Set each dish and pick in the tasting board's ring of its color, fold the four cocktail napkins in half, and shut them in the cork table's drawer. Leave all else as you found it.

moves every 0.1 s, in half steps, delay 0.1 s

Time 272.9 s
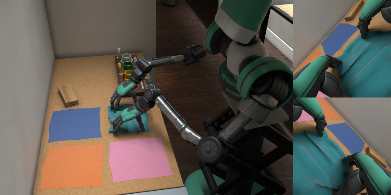C534 R471737585499600500407499462096t515490623i521604625m504604625r488605622l472603603e555704651 L477737543498600500599502490096t515513623i521394624m504393625r487393622l471396602e556710476

R500488500503498492500t500498500m501501501 L496484501499502492500
R498478500503498492500i500503499 L494474501499504490500m501500500
R494472499503498494500m500502500 L490472499m500502500
R488472498 L486472498499502494500
R486478498 L484480498
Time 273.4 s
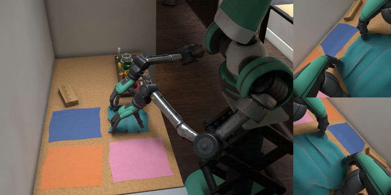C534 R470733585504600502408504461096t515487623i521604625m505605626r488607622l472605602e552703650 L476733543504600499599496488096t515513623i521394624m504392625r487393622l471396602e553708478

R486486498500500498500 L482486498m500501500
R488492498 L486494496
R492494499 L492494497
L498496500
hold
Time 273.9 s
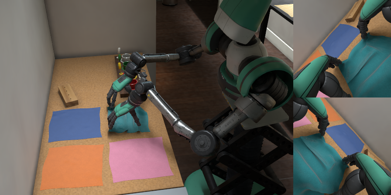C534 R467730584505600502408505461096t515488623i521605624m504606626r488607622l472605602e549702647 L473730542506600499599494488096t515513623i521394624m504393625r487393622l471396602e550705479

hold
L500500500
hold
B496500500
B484500500
B467500501
B452500501
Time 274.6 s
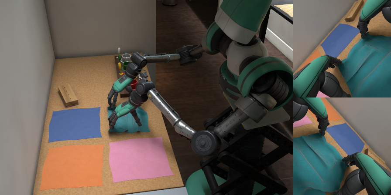C534 R470731585506600502408506461096t515488623i521605624m504606626r488607622l472605602e551702648 L475731542506600499599494488096t515513623i521394624m504393625r487393622l471396602e552705480

B445500501
B445500501
B452500501
B466500501
B484500500
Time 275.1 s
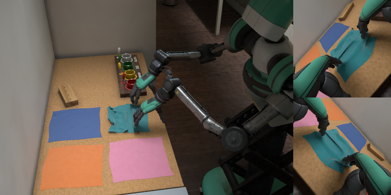C534 R497730588504600502408505460096t515488623i521605624m504606626r488607622l472605602e575702651 L502729546505600499599495488096t515513623i521394624m504393625r487393622l471396602e577705483

hold
hold
hold
hold
hold
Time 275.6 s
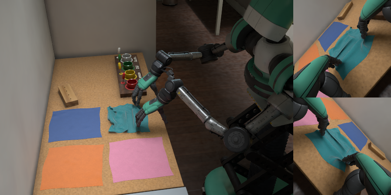C534 R498730588505600502408506460096t515488623i521605624m504606626r488607622l472605602e579702652 L503730546506600499599494488096t515513623i521394624m504393625r487393622l471396602e581705483

hold
hold
hold
hold
hold
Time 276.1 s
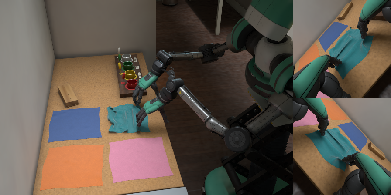C534 R498730588505600502408505460096t515488623i521605624m504606626r488607622l472605602e579702652 L504730546506600499599494488096t515513623i521394624m504393625r487393622l471396602e581705483

R502502500 L502502500
R500506500 L500506500
R500510500 L500510500
R500514500 L500514500
R500516500 L500518502
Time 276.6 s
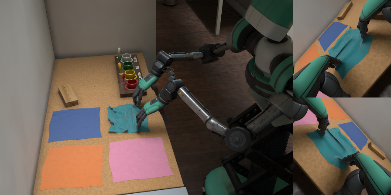C534 R498732588505600502408505460096t515488623i521605624m504606626r488607622l472605602e580703652 L504732546505600499599494488096t515513623i521394624m504393625r487393622l471396602e582706483

R500516500 L500518502
R500514500500502500500 L502516502
R502514500 L502512500502502500500
R502510500 L500508500
L500504500
